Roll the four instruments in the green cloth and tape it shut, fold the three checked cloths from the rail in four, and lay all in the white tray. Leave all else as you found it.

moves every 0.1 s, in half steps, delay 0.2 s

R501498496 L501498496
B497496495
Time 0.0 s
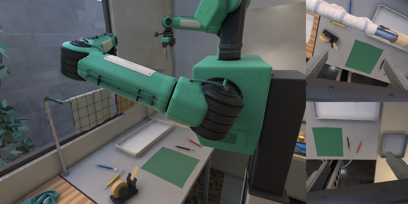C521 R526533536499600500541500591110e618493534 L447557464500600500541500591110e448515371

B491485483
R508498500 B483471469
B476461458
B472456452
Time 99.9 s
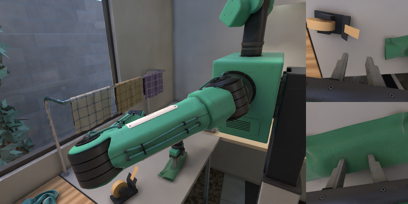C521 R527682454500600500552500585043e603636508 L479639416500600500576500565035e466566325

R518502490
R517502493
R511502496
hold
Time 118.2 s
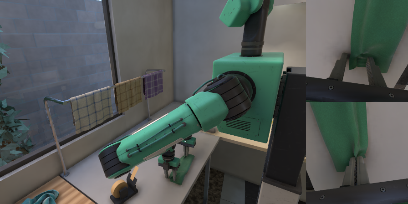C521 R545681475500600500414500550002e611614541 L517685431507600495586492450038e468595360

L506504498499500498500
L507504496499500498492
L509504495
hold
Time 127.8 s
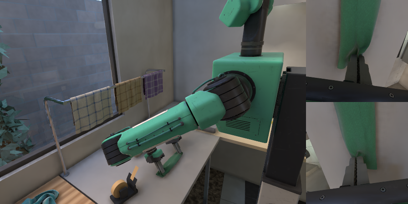C521 R536681482541587471429550550002e597614536 L506682439541587471570450450002e467593372

R498498501 L499498502
hold
hold
hold
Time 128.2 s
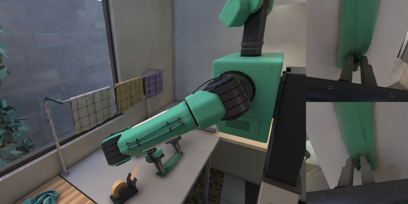C521 R535681482540587471430550551014e597614536 L506682439541587471570450450014e467593373

R498492501 L500492500501500502500
R495486504502500501500e490488507 L495486504501500504500
R490476507506498506500 L490476507504500507500
R488468508507498510503 L486466508507500510504
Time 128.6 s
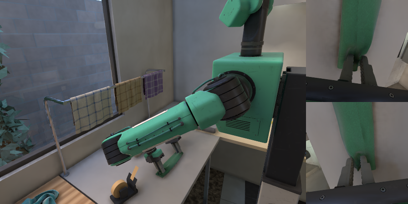C521 R535680482540587471430550551014e597614536 L506681440541587471571450450014e466593373

R490464503512500517500 L489460505511500515500
R493464498515500523504 L496462501515500523503e483464480
R498468492518500524500 L499464498518500526500e485466479
R500470492518500524500 L501466496518500526500
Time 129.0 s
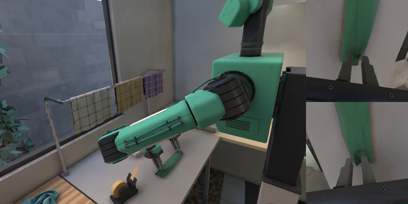C521 R532675484536590475427544552017e596610539 L503676441535590475573456448018e464589370

R499472490516500524500 L501468496516500524500
R498472492516500524500 L501470498515500523503
R498480494512500517500 L502476499511502515500
R499486496507500510500 L501484498507500510500
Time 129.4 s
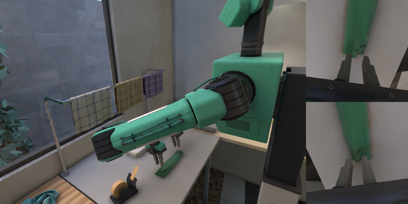C521 R531668482516598489420520557018e599608542 L503668441515598488580481443021e462582365

L502492499504500505500
L502498499
L502500499
hold
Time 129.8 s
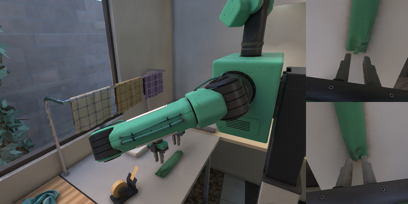C521 R531665482507600495419509558018e600607543 L503664441507600495581492442024e461581363

hold
R501500496502500501500 L499492496501496502500
R498502492502500501497 L496484493501492502500
R494504487503498503500 L490470488501486504500
R490506482504498505497 L485458484504478505500
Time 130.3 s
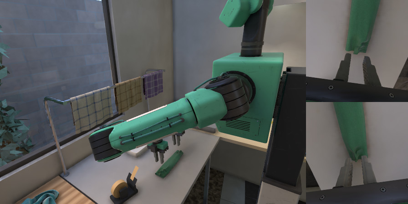C521 R531665482507600495419509558018e599608543 L502665441507600495581491442024e461580363

R487506477504500507500 L482448481504472505500
R484508474504500507500 L479444479502470506500
R484510476504500505500 L479450479502468508500
R487510479501500504497 L480460481502468508497
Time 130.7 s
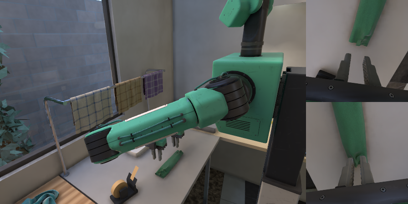C521 R528666478504600498418504558013e597609540 L499656437504600498590496456024e460577356

R490508482501500504500 L480470483500468508500
R490508482 L481478485499468509500
R490508482 L481484487499468509500e499488490
R490510482501500502500 L481486487498468507500
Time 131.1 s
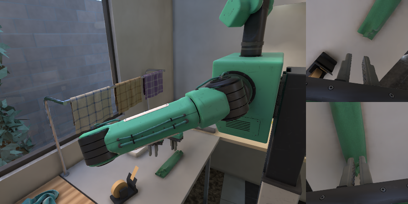C521 R525668474501600500418501558010e593611537 L494648434499600500597501476021e460573349

R490510482 L483488486498468507500
R493510483500500500503 L483488486499468509500
R493508485500500500503 L483490486499468509500
R491508484501500502495 L483492486499468509500
